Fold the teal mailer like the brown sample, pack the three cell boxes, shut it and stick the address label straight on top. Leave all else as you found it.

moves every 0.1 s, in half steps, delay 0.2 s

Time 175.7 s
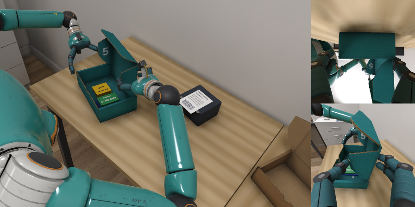C546 R486652426452538579583490555063t500459646i512539647m488539647e522654309 L443676470547540422586496550126t500585638i512419642m488418641e356636474

Lt500507495
Lt500504495
hold
Lt500498501i500502501m500501501
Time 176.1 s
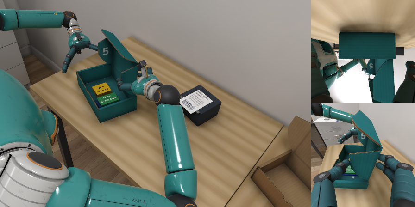C546 R486651426452538579583490555062t500460646i512539647m488539647e522654309 L443676470547540422586496550126t500602627i512398629m488399629e356636474

R513500485500502503500t500502499 L509506498t500495504i500506503m500505503
R530498464496502505500 L523512497500502503500
R531484458494502502500t500501500 L527516489t500495504i500504502m500505503
R519466465494500495500t500499500 L524514479m500501501
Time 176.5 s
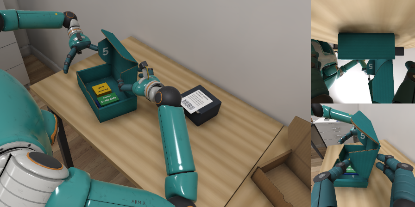C546 R488652424452537579584492554061t500461645i512539647m488539647e522654308 L444677470547540422586496550126t500599628i512402632m488401631e356636474

R504448476493500488500 L516516472t500501500m500501500
R495436484493500480500t500499500 L515516471t500498501i500503502m500502501
R491426489490500477500 L511512479t500500501i500501501m500500499
R491428489490500477500e529420521 Lt500499501m500501500
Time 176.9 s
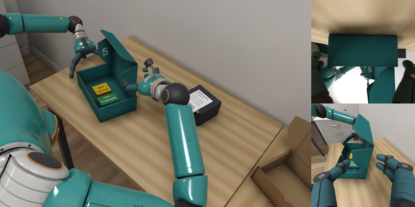C546 R491644417455544578583490554061t500461645i512539647m488539647e525648302 L449680465546541421587497549126t500597631i512404633m488404633e360639474

R494450492493500485500
R496478495
hold
L502500499m500498499
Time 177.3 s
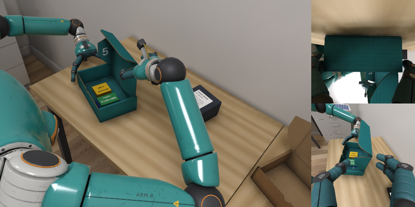C546 R490632415462554575581482555061t500461645i512539647m488539647e531633306 L450681463546541421587497549126t500595632i512405634m488407634e360640474

Rt500499500
hold
R502490509499500496500t500505500i500495500m500495500 Lt500493505i500505503m500507505
R507462532495498486500 L500500503t500487509i500511507m500512508
R507442558491498479500i500495500m500495500 Lt500488509m500511508
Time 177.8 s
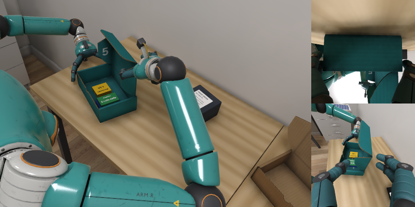C546 R490631415462554575581482555062t500460645i512539647m488539647e531632307 L451681463546541421587497549126t500595632i512405634m488406633e360640474

R493450573493500480500t500505500i500495500m500495500 L498500504t500502498m500497497
R480474579495500486500t500501500i500499500m500499500 L498500501t500501500i500501501m500500499
R471492580497500492500t500507499i500495499m500494499 L498498501t500494503i500503501m500508504
R465500585498500494500t500501500i500499500m500499500 L500498503i500504502
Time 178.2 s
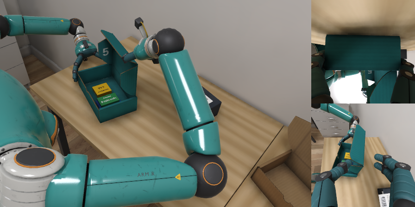C546 R490623426468562572578474557051t500466645i512534647m488533647e531622321 L450681464546541421587497550126t500589637i512414639m488410637e360640474

R460504586499502496500t500508499i500494499m500494499
R459504587499502496500t500499500i500499500m500500501 Lm500504502
R460506586499500496500 Li500504502m500504502
R461508581498500494500t500497501m500501500 Lt500496502i500505502
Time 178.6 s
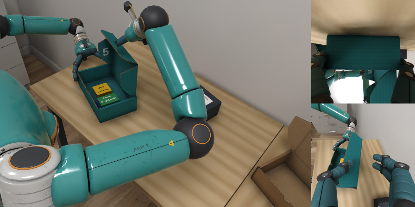C546 R483622444471565570577472558043t500470645i512530646m488530646e525618340 L450681464546541421587497549126t500586638i512416640m488414639e360640474

R462514569 Lt500495503m500505503
R465518550500500497500 Lt500494503i500506502
R469530519500500497500 Lt500493504i500506503m500506503
R472534496e500514497
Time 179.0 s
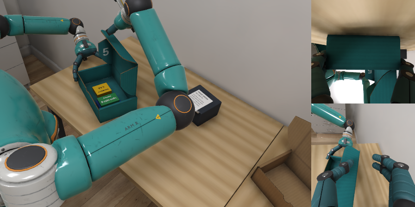C546 R474624461473567569576470558044t500469645i512530646m488530647e516615356 L450681464546541421587497549126t500586638i512417640m488414639e360640474

R473536485502500499500e505516491 Lt500491505i500507504m500507504
R472530484503498498500
R472532484500498497500 Lt500490505i500509504m500507504
R473534485500498497500
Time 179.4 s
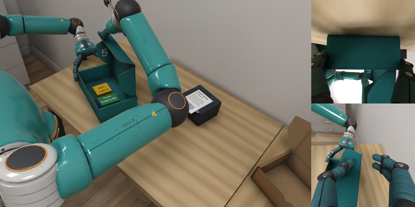C546 R468630462474567570575468558043t500469645i512530646m488529646e515617358 L450681464546541421587497550126t500586638i512417641m488415639e360640474

R475538487500496497500 Lt500488505i500510504m500509504
R476546486499496496500t500498500 Lt500487506i500511504
R475552487501496494500
R472556486501494494500 Lt500486507i500512505m500509505
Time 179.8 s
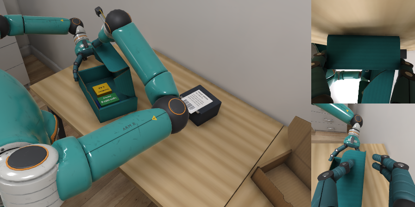C546 R462637458474567570573467559042t500470645i512530646m488529646e515622356 L450681464546541421587498549126t500585639i512418641m488415639e360640474

R471556485501492494500
R469554486501492494500t500498501 Lt500484507i500514506m500511505
R472554486501492494500
R476548488501492494500e498522497 Lt500482508i500515506m500512505
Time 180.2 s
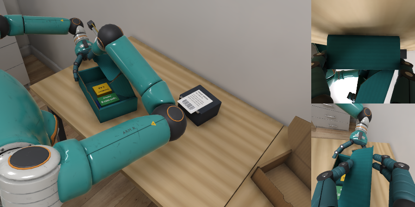C546 R455647455473567569569464562044t500469645i512531646m488530646e514628356 L450681464546541421587497549126t500585639i512418641m488415640e360640474

R488532494t500501500e500510497 Lt500481508i500516506
Rt500500501
Rt500504499i500498500m500498500 Lt500480508i500517506m500511505
Rt500508498i500495499m500495499
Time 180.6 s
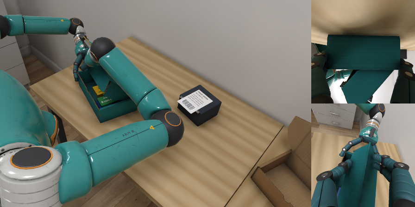C546 R450656452471567568565462565047t500466646i512530646m488530646e514633355 L450681464546541421587498549126t500585639i512418641m488417640e360640474

R504508502500498497500t500510498i500494499m500493499
R499522498504490492500t500508499i500496500m500494499
R495534496506484488500t500506499i500499500m500495499
R494538499504484489500t500505499i500501500m500497500
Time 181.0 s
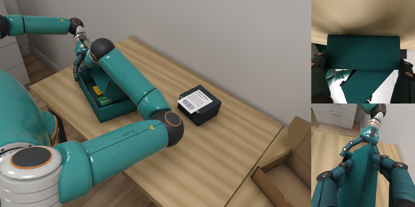C546 R449657452470567568564460566043t500468645i512527646m488529646e514632355 L450681464546541421587498549126t500584639i512419641m488417640e360640474

R494540499501490492500t500504499i500502500m500499500 Li500518507
R496538498501494494500t500505499
R496536498t500508499i500498500m500495500
R495532496497500500500t500512498i500495499m500490499
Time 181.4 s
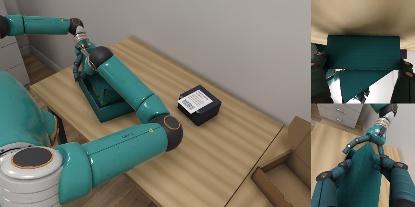C546 R447663450469566568554454570047t500466646i512528646m488531646e513635354 L450681464546541421587498550126t500584639i512419641m488417640e360640474

R495528496496502501500t500515496i500492498m500486498
Rt500512497i500495499m500488499
R503510500t500506499i500502501m500492500
R504508502t500504499i500505501m500493499
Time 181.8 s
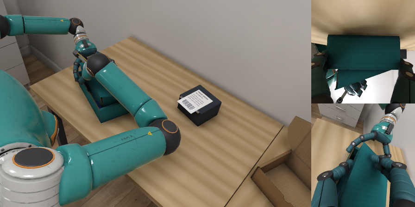C546 R445668449469566568554453570041t500469645i512522645m488532646e512639353 L450681464546541421587498550126t500584639i512418641m488417640e360640474

Rt500503499i500505501m500493499
Rt500502500i500504501m500494500
Li500519507m500510505
Rt500506499i500499500m500493500
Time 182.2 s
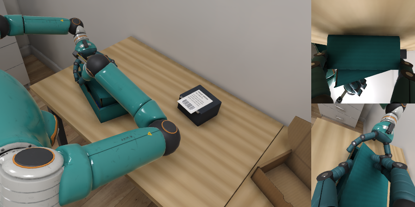C546 R445668449469566568554453570045t500467645i512526646m488532646e512640353 L450681464546541421587498550126t500584639i512418641m488417640e360640474

Rm500493499
R506504501497502502500 Lt500485507i500515506m500507504
R504504495490514513500 Lt500495502i500505502m500503501
R503506488483524523500 Lt500501500i500499500m500500499
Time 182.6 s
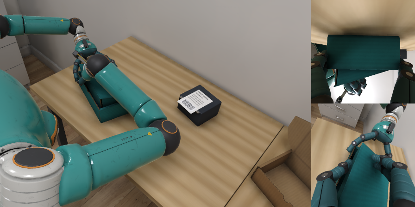C546 R445668449469567568554454570046t500466646i512526646m488532647e512640353 L450681464546541421587498550126t500584639i512418641m488416640e360640474

R499506483482530529500 Lt500502499i500498499m500498499
R496504485480532530500e492520496 Lt500502498i500497498m500497498
R489504489482532532500e488520501 Lt500503497i500496496m500495497
R482504493483532531500t500504499i500499500m500492499 Lt500509493i500489493m500491495
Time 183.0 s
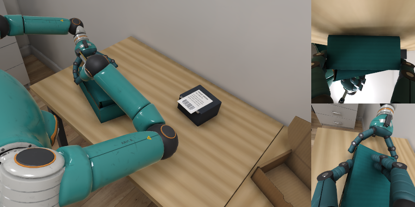C546 R444669447469568566571470563043t500470645i512526646m488533647e511643353 L450681464546541421587498549126t500588637i512416640m488414638e360640474

R481508495485532529500t500501500i500501500m500497500 Lt500508495
R484508499486532531500t500496501i500504501m500502501 L500498503i500492496m500494497
R487514503486532531500 L493492513t500502499
R494516505486530528500 L485486527
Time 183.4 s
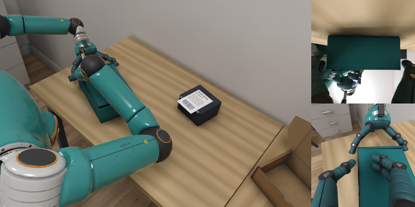C546 R441669445470569565588495547037t500473645i512526646m488528646e508648353 L450681464546541421587497549126t500596631i512406634m488406634e360640474

R496510505492518519500 L481482535t500500499i500500499
Rm500499500 L481484535
L481484535
L483484531
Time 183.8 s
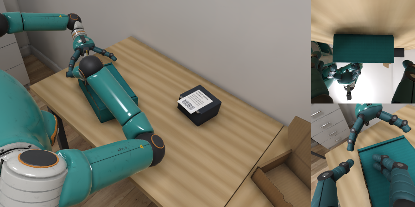C546 R440670446470569566594512531044t500469645i512530647m488532646e504654353 L447678470546541421587497549126t500596631i512404633m488404633e360638475

Rm500498501 L490488520i500498499
hold
hold
hold
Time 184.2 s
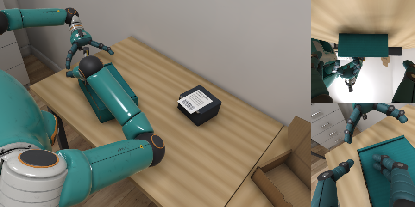C546 R440670446470569566594512531044t500469646i512530647m488531646e504654353 L444675475546541421587497550126t500596630i512405633m488404633e360636475

R501480492t500505500i500494500m500492501 L498480504t500494506i500509506m500508504
R510448487497500500500m500490501 L496462505503500500500t500490508i500513508m500511507
R538436494501502484500t500505500i500494500m500494500 L496456505512500506500t500489509m500511507
R566450500498504468500t500505500i500495500m500495500e530432510 L498466501523500513500t500488508i500511507m500513508
R590464506499506456500t500503499i500497499m500496499e533424507 L502474499534498522500t500488508i500510507m500512508
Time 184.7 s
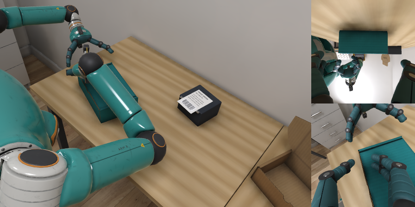C546 R442663445471570565595511531034t500473645i512525647m488524647e506649355 L444670476546542422587497550126t500590636i512413638m488412638e358632476

R604474511500508447500t500509498i500493498m500491498e530428502 L504482495545498529500t500488506i500510506m500511506
R611482510500508444500t500502499i500497499m500497499e526436500 L505484494549498531500t500490503i500512503m500511503
R610482506498508446500t500506499i500495499m500496499e524442494 L505482494550498529500t500492501i500513502m500512501
R608490490498510446500t500497501i500503501m500504501e523454484 L502486493550498529500i500512500m500512500
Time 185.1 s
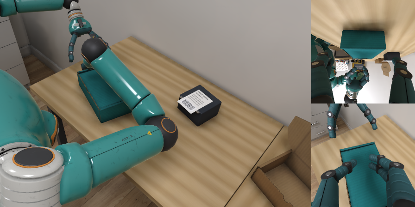C546 R459657446495575566595483527024t500478645i512520646m488519646e511637356 L444666476538565434587498549126t500577644i512423645m488424645e357622477

R604494475500510444500i500503501e526464475 L504484492550498529500t500497500i500512500m500512500
R602504459498508446500e530476464 L504486492548498529500t500494500i500512500m500512500
R601508450498508446500e531482456 L505488494545498529500t500490500i500512500m500512500
R596510444500508447500e529486452 L503492498529498518500t500490500i500512500m500512500
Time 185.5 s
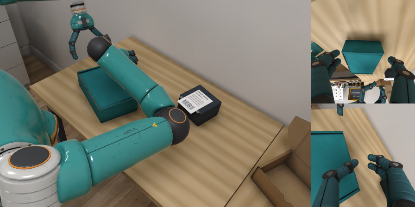C546 R486655444533568565579442520024t500479645i512520646m488520647e519626350 L444663475519593468587499550110t500568646i512441647m488441647e361612478

R589514439499508450500e527492449 Lt500491500i500512500m500512500
R576520429499508456500e526502445 Lt500492500i500512500m500512500
R562524420498508458500e524506443 L500500500t500491500i500512500m500512500
R556530412498508461500e520510441 Lt500490500i500512500m500512500
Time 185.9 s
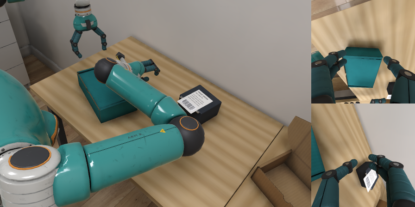C546 R507657432560550563553417516026t500478645i512521646m488521647e525624339 L444661475509598485586500551083t500556646i512456647m488456647e365611479

R551530413499506463500e518512438 Lt500490500i500512500m500512500
R547534423500506467500e513514445 Lt500490500i500512500m500512500
R543544441499504476500e507520457 Lt500490500i500505500m500505500
R534552476499504486500e501526479 Lt500489500i500505500m500505500
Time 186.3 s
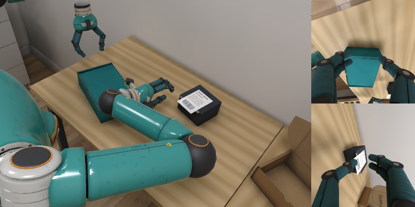C546 R518662416572533560531406515026t500478645i512521646m488521647e529625329 L445661475509598485586500551060t500546646i512468647m488469647e365611479

R527558502e495530496 Lt500488500
R514538512 Lt500488500
Lt500494499i500505499m500505499
Lt500496499i500501500m500501500
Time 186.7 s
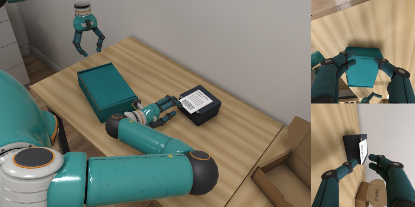C546 R526672409577524559519403514026t500478645i512521646m488521647e529631323 L445661475509598485586500551039t500533646i512476647m488476647e365611479

Lt500497500m500499500
R503500500 Lt500498500
R516502511500498500500 Li500499500m500499500
R530506520500496500500
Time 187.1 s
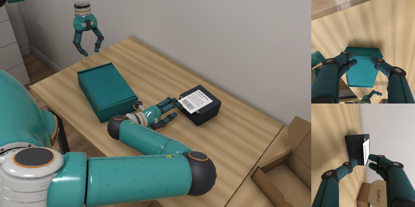C546 R527674410577524559520403514026t500478645i512521646m488521647e529632324 L444661475509598485586500551029t500525645i512478647m488478646e365611479

R533506523
R529504521500498500500e502492503
R525502519e502490506
R521502514
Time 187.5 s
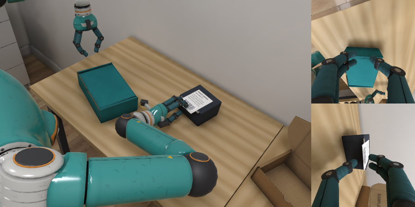C546 R532675414576524560519403515026t500478645i512521646m488521647e529631323 L445661475509598485586500551030t500524645i512477647m488477647e365611479

R512500509
hold
R500500500
hold
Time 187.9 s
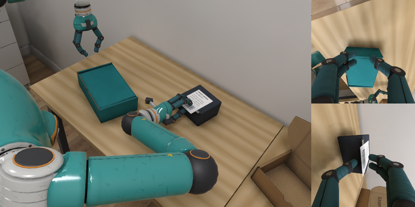C546 R536675416576524560519403515026t500478645i512521646m488521647e529630324 L445661475509598485586500551030t500524645i512477647m488477647e365611479

Rt500503500i500496500m500496500
Rt500504500m500495500
Rt500504500i500495500m500495500
Rt500504500i500495500m500495500
Rt500504500i500495500m500495500
Rt500504500i500495500m500495500
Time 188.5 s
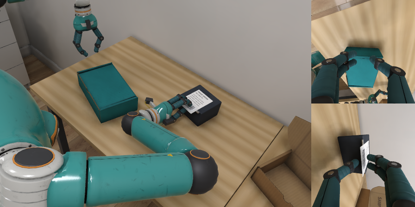C546 R536675416576524560519403515017t500482645i512516646m488516647e529630324 L445661475509598485586500551030t500524645i512477647m488477647e365611479

Rt500504500i500495500m500494500
Rt500504500i500495500m500494500
Rt500504501i500495500m500494500
Rt500504501i500495500m500495500
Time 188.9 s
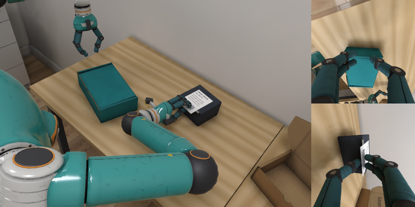C546 R536675416576524560519403515005t500487645i512510647m488509647e529630324 L445661475509598485586500551030t500524645i512477647m488477647e365611479

Rt500505500i500496500m500499499
Rt500502499i500499500m500498499
Rt500508496i500494497m500492497
Rt500516492i500488494m500486494
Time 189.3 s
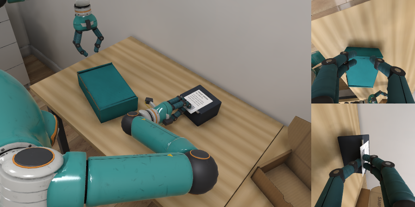C546 R536675416576524560519403515000t500490646i512507647m488507647e529630324 L444661475509598485586500551030t500524645i512477647m488477647e365611479

Rt500521488i500484491m500482491
Ri500485492
Ri500484492m500482491
Rt500519490i500485493
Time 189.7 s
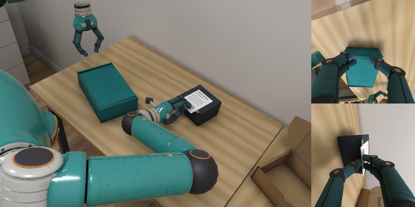C546 R536675416576524560519403515000t500492645i512505646m488506647e529630324 L444661475509598485586500551030t500524645i512477647m488477647e365611479

hold
R494496495
R488488491
R482474486
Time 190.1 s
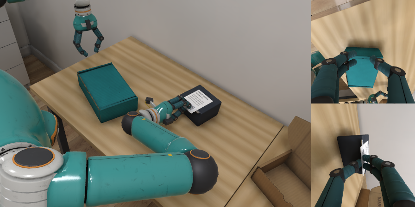C546 R536675416576524560519403515000t500493645i512505646m488505647e529630324 L444661475509598485586500551030t500524645i512477647m488477647e365611479

R477458483
R481444485e507466492
R480440487500498500500e506460495
R478442497500492500500
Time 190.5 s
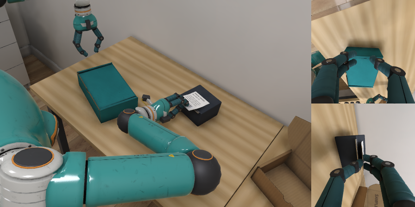C546 R532668413576524560519403515000t500493645i512505646m488505647e530628322 L444661474509598485586500551030t500524645i512477647m488477647e365611479

R470452508500486500500
R462462529500472500500
R455476550500458500500e503470490
R454484561502450499500e503472488
